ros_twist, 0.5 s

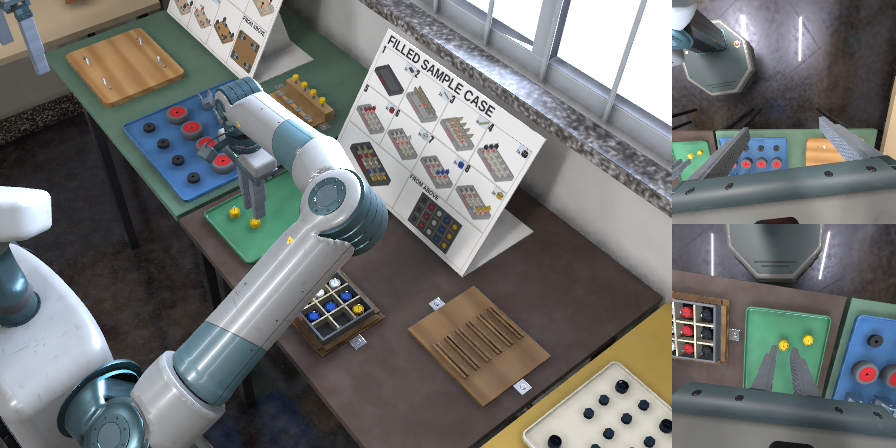R 525 53 53, 1 0 -100, 14 99 0, 24. L 352 505 276, 0 0 -100, 0 100 0, 128. Base. Camera -54 -776 1093, 47 49 -74, 71 -70 -1

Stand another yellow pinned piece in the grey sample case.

right_twist: {linear: {x: 0.002, y: 0.000, z: -0.034}, angular: {x: 0.00, y: 0.00, z: 0.00}}
right_gripper: {position: 0.024}
left_twist: {linear: {x: 0.000, y: 0.000, z: 0.000}, angular: {x: 0.00, y: 0.00, z: 0.00}}
left_gripper: {position: 0.128}
cmd_vel: {linear: {x: 0.000, y: 0.000}, angular: {z: 0.000}}
